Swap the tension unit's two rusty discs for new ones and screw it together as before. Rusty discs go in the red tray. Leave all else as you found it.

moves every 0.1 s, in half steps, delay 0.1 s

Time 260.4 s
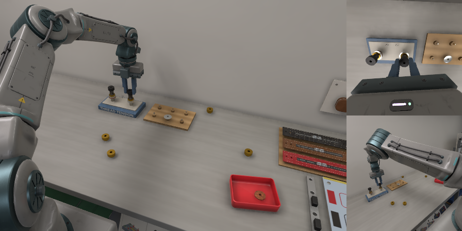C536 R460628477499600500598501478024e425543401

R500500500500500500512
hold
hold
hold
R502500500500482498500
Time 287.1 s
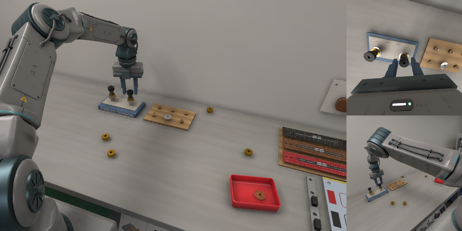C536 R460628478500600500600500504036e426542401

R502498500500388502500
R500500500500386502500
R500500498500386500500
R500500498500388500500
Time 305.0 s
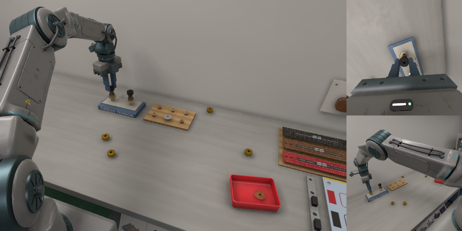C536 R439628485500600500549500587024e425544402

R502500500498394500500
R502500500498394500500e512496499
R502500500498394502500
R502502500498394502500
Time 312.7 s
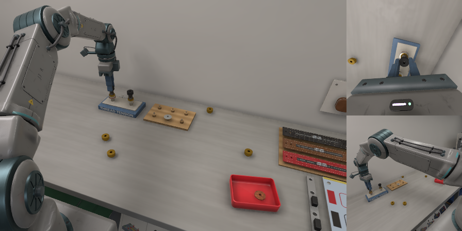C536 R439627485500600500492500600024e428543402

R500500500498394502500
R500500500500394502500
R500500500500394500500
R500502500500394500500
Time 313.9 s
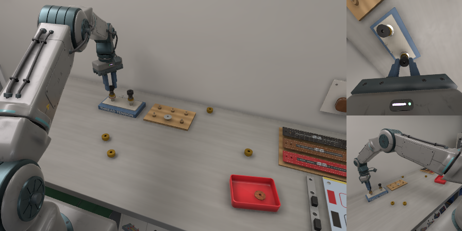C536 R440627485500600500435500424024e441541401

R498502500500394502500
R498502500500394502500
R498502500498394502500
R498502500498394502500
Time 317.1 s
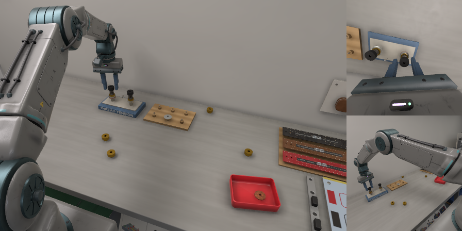C536 R439627485500600500400500505036e435541401

R498500500500606500500
R502500500500606500500
R502500498500604500500
R500500500500604498500
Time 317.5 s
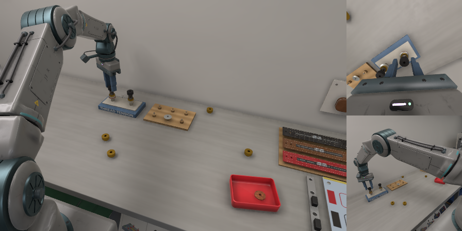C536 R439627485500600500441500581036e431542402

R500500500502606498500
R500500500502606498500
R500498500502606500500
R502500500500606500500
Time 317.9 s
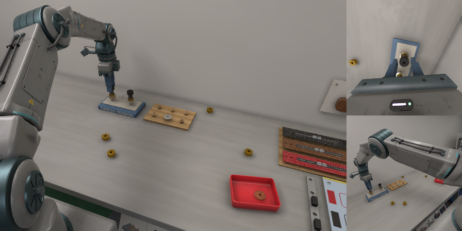C536 R439627485500600500505500600036e427543402

R502500500500606500500
R500500500500606500500
R500498500502606498500
R500498500500582498500
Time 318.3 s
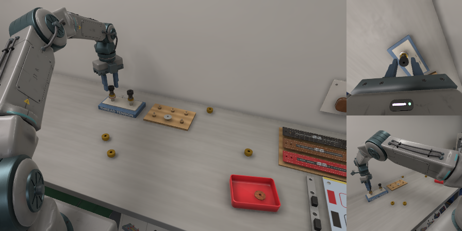C536 R439627485500600500581501559036e424545402

R500500500500540500500
hold
hold
R500500498500498500482
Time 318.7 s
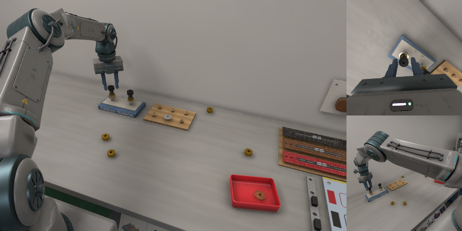C536 R439627485500600500594500535036e422545402

hold
hold
hold
R502498500500494500500
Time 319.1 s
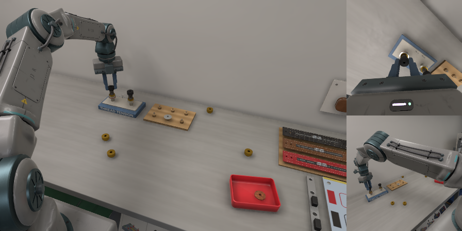C536 R439627485500600500594501535024e422545402

R502498500500458500500
R502500500500418500500
R502500500500398500500
R500500500500394500500e508494499
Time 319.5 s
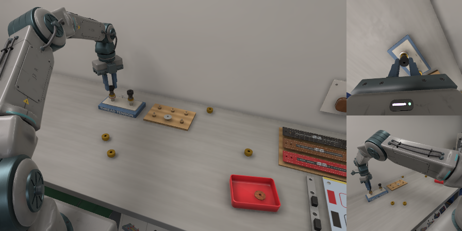C536 R439627485500600500572500569024e424544402

R500500500500394500500
R500500500498394500500
R500500500498394502500
R500500500498394502500
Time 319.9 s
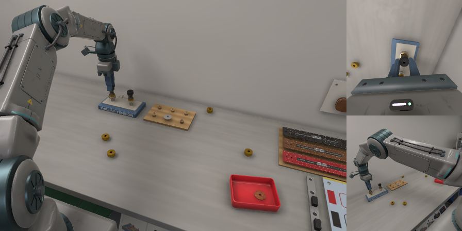C536 R439627485500600500502500600024e426543402

R500500500498394502500
R500500500498394502500
R500500500498394502500
R500500500500394500500
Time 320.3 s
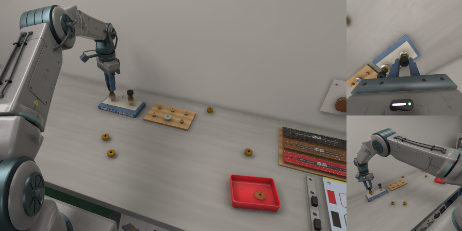C536 R439627485500600500438500578024e431542402

R500500498500394500500
R500502498498394502500
R500502498498394502500
R500502498498394502500
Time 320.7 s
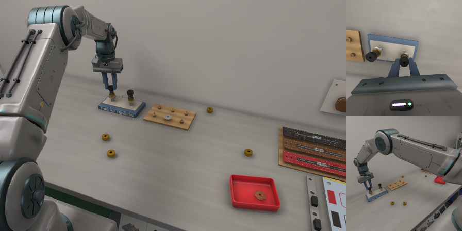C536 R439627485500600500400500501024e435541401

R500502498500396502500
R500502498500396502500
R500502498498394502500
R498502498498394502500
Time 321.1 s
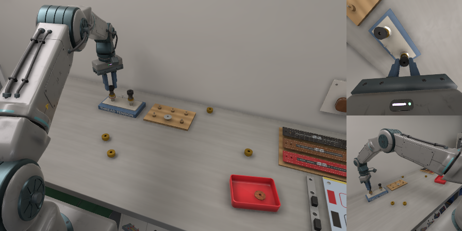C536 R439627485500600500428500431024e440541401

R498502500498394502500
R498502500498394502500
R498502500500394502500
R498502500500394502500
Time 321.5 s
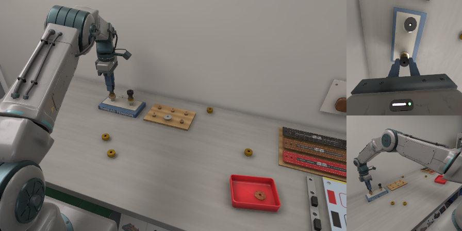C536 R440627485500600500498500400024e444542401

R498502500498394502500
R498502500498394502500
R498502500500394502500
R498502500500402502500
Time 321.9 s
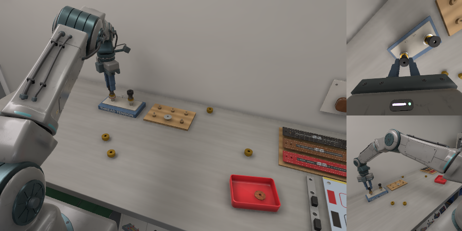C536 R440627485500600500562500422024e448543401

R498502500500438502500
hold
hold
R498502500500500500500
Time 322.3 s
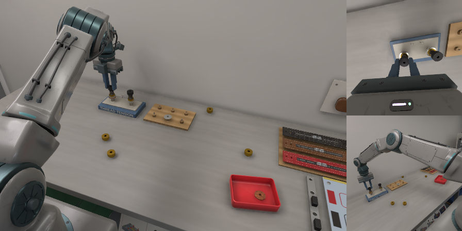C536 R440627485500600500591500459024e450543401

hold
R498502500500500502512
hold
hold
hold
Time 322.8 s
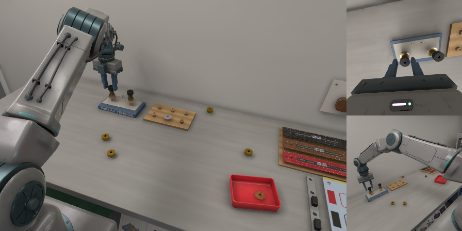C536 R439627485500600500591500459036e450543401

R500498500500508500500
R500500500500544500500
R500500500500584498500
R500500500500602498500
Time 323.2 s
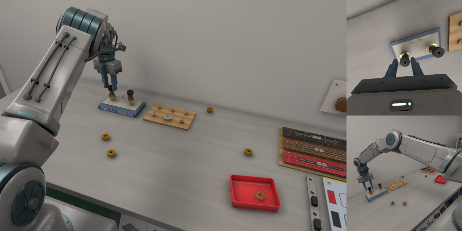C536 R439627485500600500580500440036e450543401

R500498500500606498500
R502498500500606500500
R500498500500606500500
R502500500500606498500
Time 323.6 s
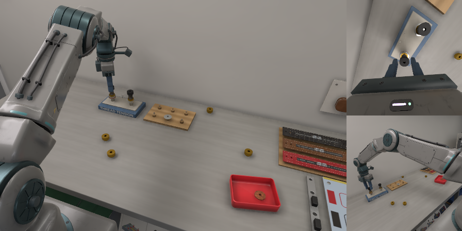C536 R439627485500600500514500401036e446542401

R500500500500606498500e472494497
R500500498500606498500
R500500498500604500500
R502500500500604500500
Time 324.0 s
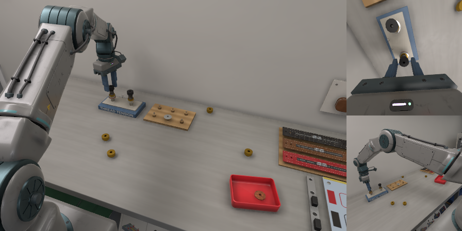C536 R439627485500600500440500420036e441541401

R502500500500606498500
R498500500500606498500
R500500500502606498500
R502500500502606500500
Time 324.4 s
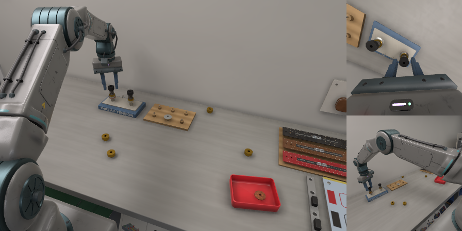C536 R439627485500600500401500486036e437541402

R502498500500606500500
R500500500500606500500
R500500500500606498500
R500498498500604498500
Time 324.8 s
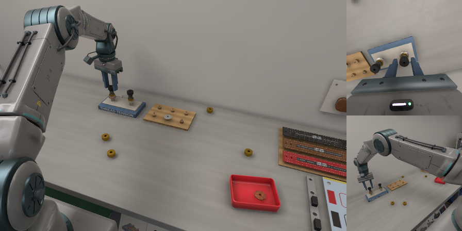C536 R439627485500600500420500560036e433542402

R500498500502604500500
R500500500502606500500
R502500500500606500500
R502500500500606498500
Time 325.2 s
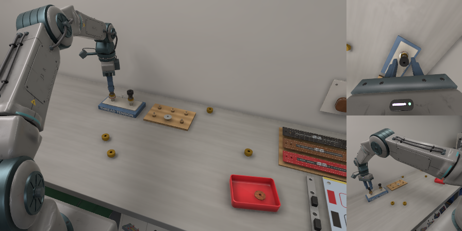C536 R439627485500600500486500599036e429542402

R500500500500606498500
R500500498500606500500
R500500500502606500500
R500498500502606498500
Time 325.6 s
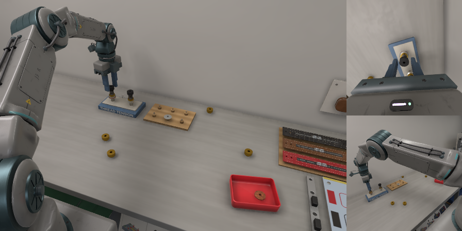C536 R439627485500600499560501580036e425544402

R500498500500598498500
R500500500500562500500
hold
hold
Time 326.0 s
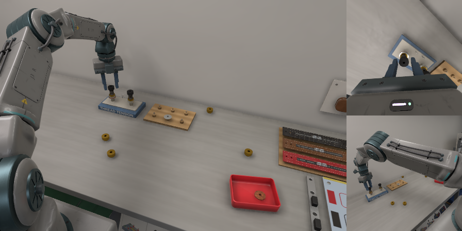C536 R439627485500600500594500535036e422545402

hold
R500500500500500500482
hold
hold
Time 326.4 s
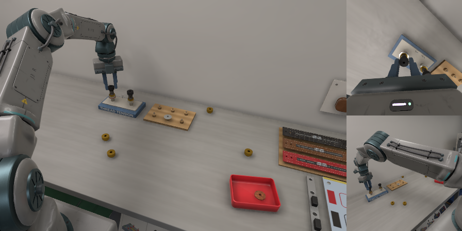C536 R439627485500600500594500535024e422545402

hold
R502500500500476500500
R502500500500434500500
R502500500500404500500
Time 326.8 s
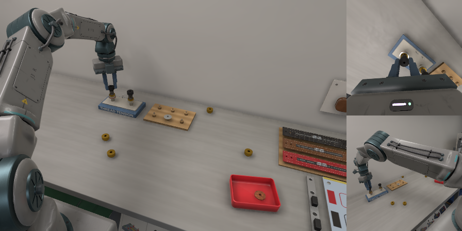C536 R439627485500600500588500547024e423545402

R502500500500396500500e510494499
R500500500500396500500
R500500500498394500500
R500500500498394502500
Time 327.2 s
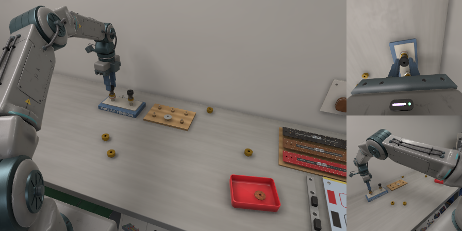C536 R439627485500600500531500595024e425543402

R500500500498394502500
R500500500498394502500
R500500500498394502500
R500500500498394502500
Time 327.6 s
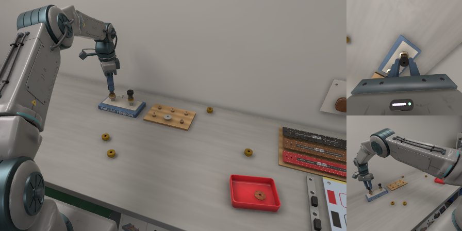C536 R439627485500600500454500589024e429542402

R500502500500394500500
R500502500500394500500
R500502500498394502500
R500502500498394502500
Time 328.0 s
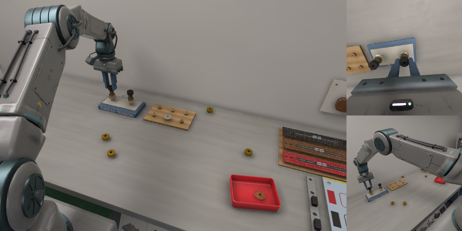C536 R439627485500600500408500540024e434541401

R500502500500394502500
R500502500500396502500
R500502500498396500500
R500502500500394502500
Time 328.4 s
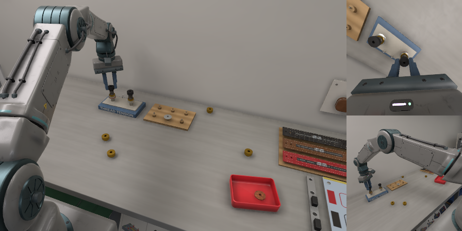C536 R439627485500600500407500463024e438541401

R498502500500394502500
R498502500498394502500
R498502500498394502500
R498502500500394502500
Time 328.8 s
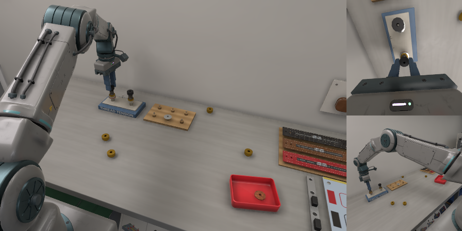C536 R440627485500600500469500405025e442541401

R498502500500394502500e512502499
R498502500498394502500
R498502500498394502500
R498502500498394502500
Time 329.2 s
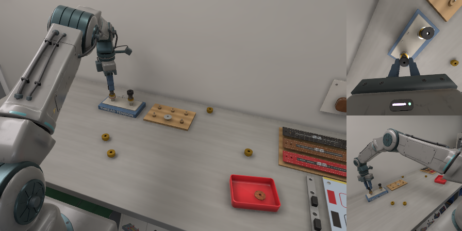C536 R440626485500600500546500411024e446542401

R498502500500394502500
R498502500500418502500
R498502500500460502500
hold
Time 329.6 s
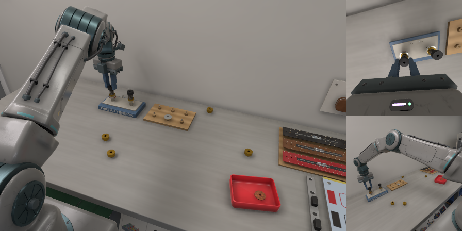C536 R440626485500600500590500457024e449543401

hold
R496502500500500500512
hold
hold
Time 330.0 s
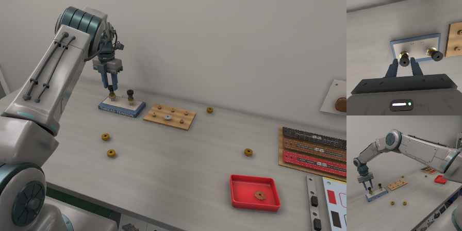C536 R439627485501600500591500459036e449543401

hold
R502500500500508502500
R502500500500544500500
R502500498500584500500
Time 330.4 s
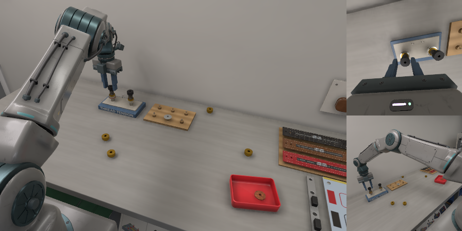C536 R439627485500600500589500453036e449543401

R500498500500602500500
R502498500500606498500
R500500500500606498500
R500500500500606498500
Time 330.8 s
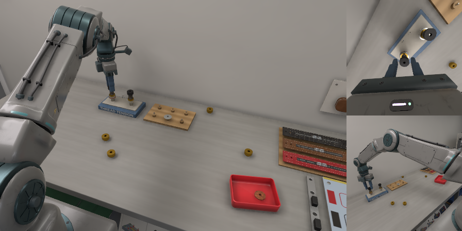C536 R439627485500600500542500409036e446542401

R500498500500604500500
R500498500500606500500
R500500498500606498500
R500500498500606498500
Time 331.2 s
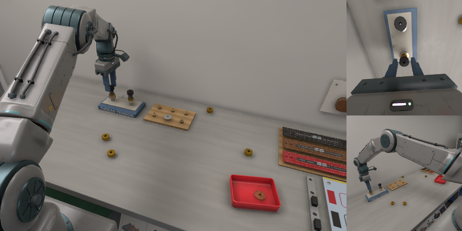C536 R439627485500600500457500410036e442542401

R502500500500606498500
R502500500500606500500
R500500500502604500500
R500500500502604498500
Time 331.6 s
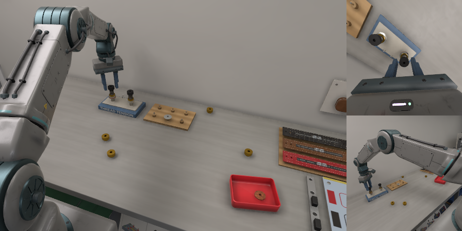C536 R439627485500600500409500458036e438541401

R500498500500606498500
R500500500500606500500
R502500500500606500500
R502500498500606500500
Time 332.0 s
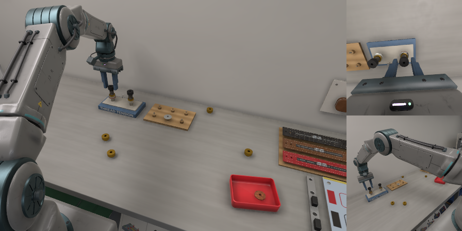C536 R439627485500600500410500543036e434541401

R500500500500606498500
R500500500500606498500
R500498500502606500500
R502498500502604500500
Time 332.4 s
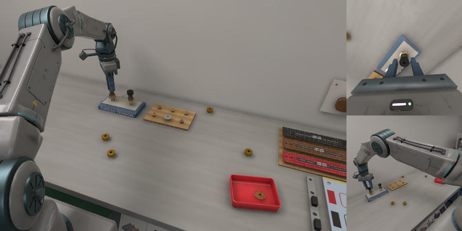C536 R439627485500600499467501594036e430543402

R502498500500604498500
R500500500500606498500
R500500500502606500500
R500500498502606500500
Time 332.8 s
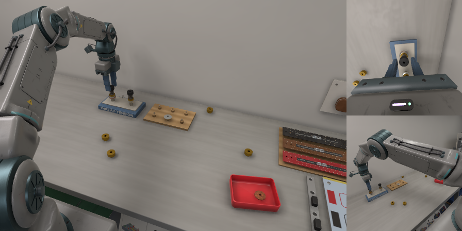C536 R439627485500600500543500590036e426543402

R500500500500606500500
R500500500500598500500
R500498500500562498500
hold
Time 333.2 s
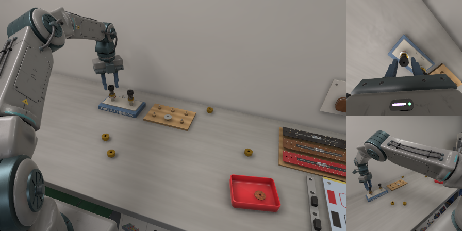C536 R439627485500600500592500539036e423545402

R500500500500504500500
hold
R502500500500498500482
hold
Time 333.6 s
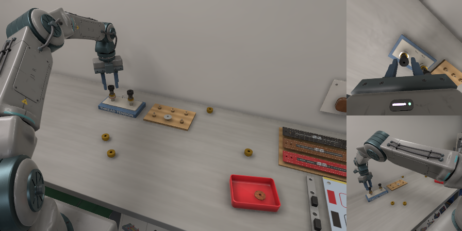C536 R439627485500600500594500535036e422545402

R500500500500500500500
hold
R502500500500482500500
R502500500500448500500
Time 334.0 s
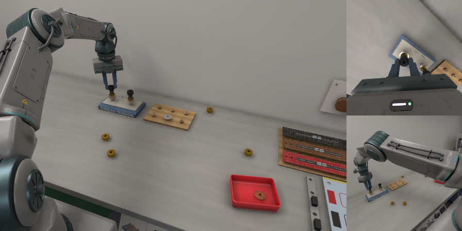C536 R439627485500600500594500535024e422545402

R502500500500424500500e504496500
R502500500500416500500
R500500500500416500500
R500500500500416502500
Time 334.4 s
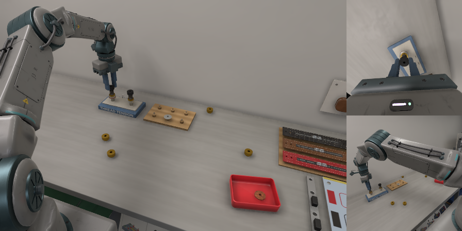C536 R439627485500600500560500580024e424544402

R500500500498416502500
R500498500498416500500
R500498500500414500500
R500498500500414500500
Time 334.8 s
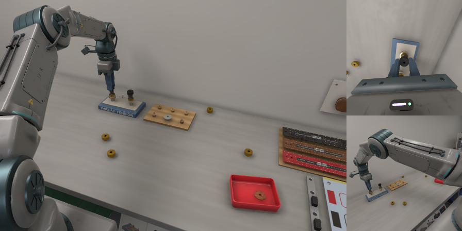C536 R439626485500600500502500600024e427543402

R500500498500434500500
R500500500500468500500
hold
hold
